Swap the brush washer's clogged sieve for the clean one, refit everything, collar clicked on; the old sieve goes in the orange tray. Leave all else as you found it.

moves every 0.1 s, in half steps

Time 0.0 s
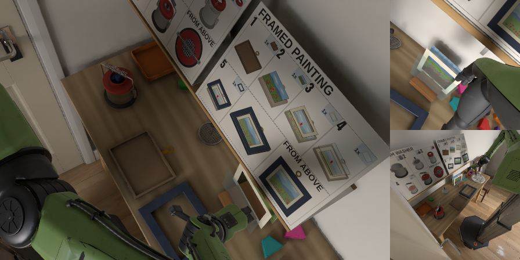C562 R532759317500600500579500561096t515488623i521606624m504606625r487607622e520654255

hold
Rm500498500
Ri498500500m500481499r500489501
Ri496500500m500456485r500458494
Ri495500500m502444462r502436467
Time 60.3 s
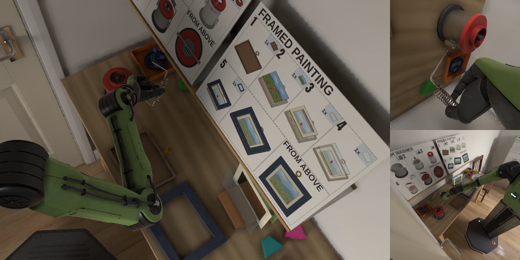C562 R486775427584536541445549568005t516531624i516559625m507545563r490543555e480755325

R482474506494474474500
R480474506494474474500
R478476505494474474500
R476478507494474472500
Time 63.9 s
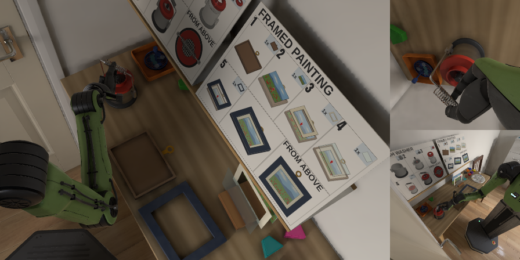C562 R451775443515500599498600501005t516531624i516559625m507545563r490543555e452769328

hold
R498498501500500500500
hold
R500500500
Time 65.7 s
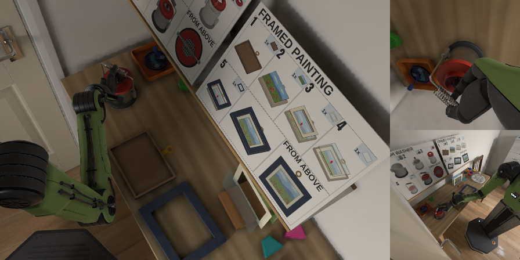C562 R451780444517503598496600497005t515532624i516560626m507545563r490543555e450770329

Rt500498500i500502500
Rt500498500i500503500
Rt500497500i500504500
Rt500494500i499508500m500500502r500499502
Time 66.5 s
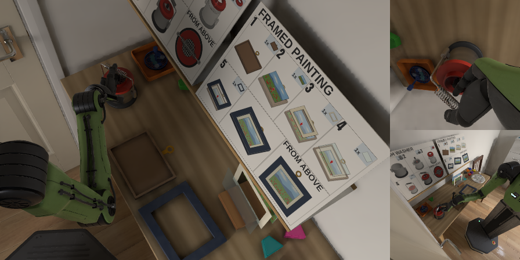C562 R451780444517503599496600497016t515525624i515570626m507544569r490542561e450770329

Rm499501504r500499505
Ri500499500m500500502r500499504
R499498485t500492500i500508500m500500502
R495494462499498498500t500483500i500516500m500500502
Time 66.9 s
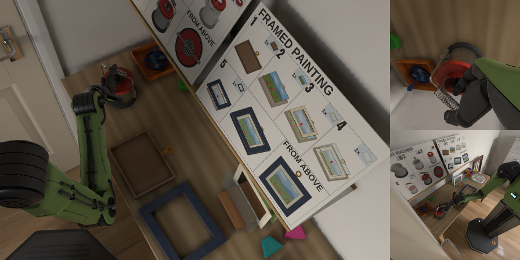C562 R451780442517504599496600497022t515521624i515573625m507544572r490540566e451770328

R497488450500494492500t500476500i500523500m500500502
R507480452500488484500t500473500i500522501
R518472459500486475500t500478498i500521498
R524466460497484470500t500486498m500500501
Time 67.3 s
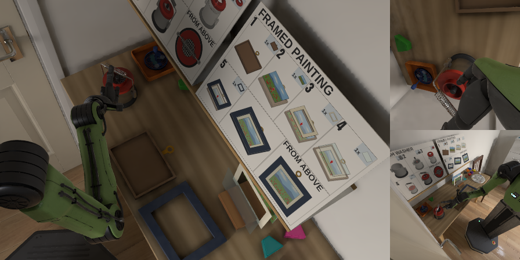C562 R452775432508503600510599497066t515491624i515601625m507544574r490540566e457768319

R526464461497482469500
R526462459497482467500
R528460459497482467500
R527460461497480467500
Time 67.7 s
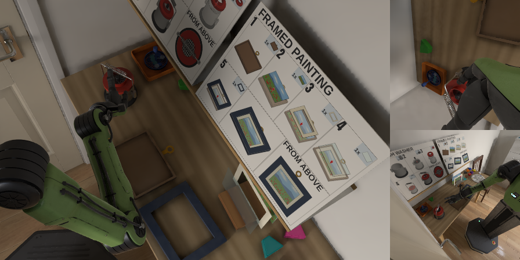C562 R457767423495505600534594497070t515488623i515601625m506544574r490540566e471761312

R527462463497480467500
R527464463497478469500
R523470470498478475500
R515478481500480484500
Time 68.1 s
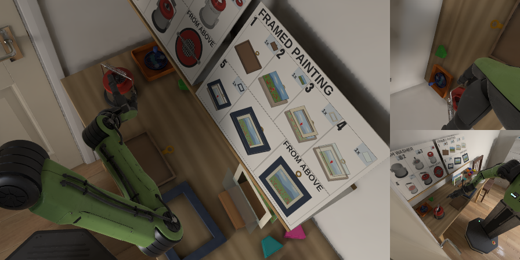C562 R462760416481508598553585503070t515488623i515601625m506544574r490540566e493743308

R506488491500486492500
hold
hold
hold
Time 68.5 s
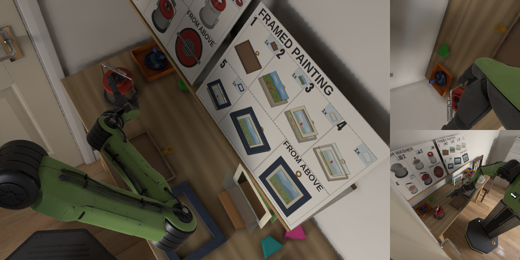C562 R462759415477509597555584505070t515488623i515601625m506544574r490540566e500733309

hold
hold
hold
hold
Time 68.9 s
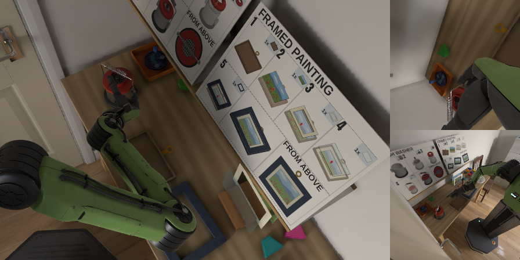C562 R462759415477509597555584505070t515488623i515601625m506544574r490540566e500733309

hold
hold
hold
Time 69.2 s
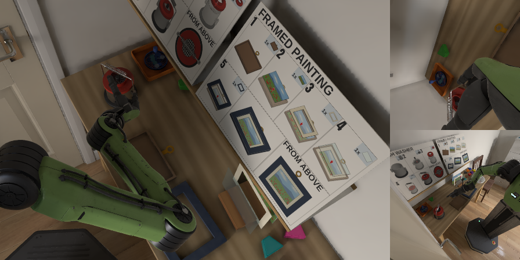C562 R462759415477509597555584505070t515488623i515601625m506544574r490540566e500733309

hold
hold
hold
hold
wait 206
done
